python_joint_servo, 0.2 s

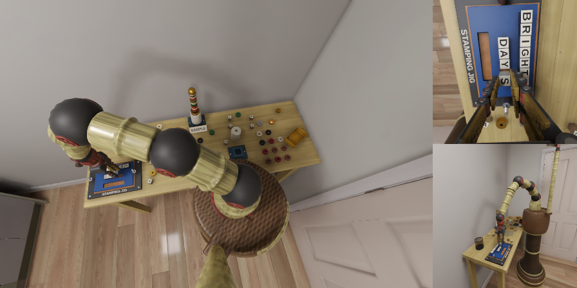R joints -23 51 19 79 -1 31 154, 636 252 96, 0 -1 -100, 76 -65 1, 21. Torso joints 547. Camera 21 148 1070, 26 -34 -90, -79 -62 1
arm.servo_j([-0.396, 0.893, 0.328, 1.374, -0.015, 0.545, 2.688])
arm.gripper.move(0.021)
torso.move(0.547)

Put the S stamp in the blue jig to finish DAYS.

arm.servo_j([-0.397, 0.898, 0.327, 1.368, -0.016, 0.548, 2.690])
arm.gripper.move(0.014)
